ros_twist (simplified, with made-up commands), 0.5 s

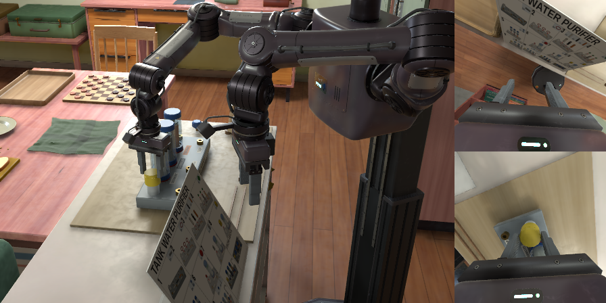R 551 -239 122, 0 0 -100, 70 -71 0, 45. L 469 255 339, 0 0 -100, -17 -99 0, 66. Base. Camera 844 1073 922, -33 -81 -49, -93 37 0

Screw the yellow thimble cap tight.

right_twist: {linear: {x: 0.000, y: 0.000, z: 0.000}, angular: {x: -0.01, y: -0.01, z: -1.29}}
right_gripper: {position: 0.044}
left_twist: {linear: {x: -0.001, y: 0.000, z: 0.000}, angular: {x: 0.00, y: 0.00, z: 0.00}}
left_gripper: {position: 0.066}
cmd_vel: {linear: {x: 0.000, y: 0.000}, angular: {z: 0.000}}
